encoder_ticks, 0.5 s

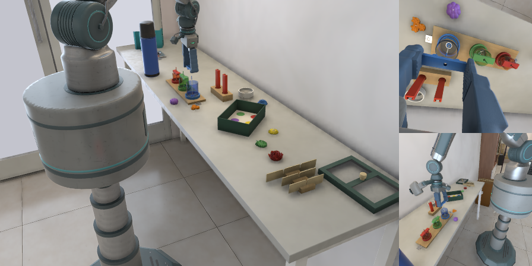R joints -43 49 100 12 28 27, 442 412 152, -2 12 -99, -9 99 12, 69. Torso joints 377. Base. Camera 35 -1042 685, 25 82 -51, 95 -32 -4
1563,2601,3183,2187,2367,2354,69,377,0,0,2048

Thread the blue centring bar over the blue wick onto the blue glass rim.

1565,2609,3183,2190,2359,2348,63,377,0,0,2048
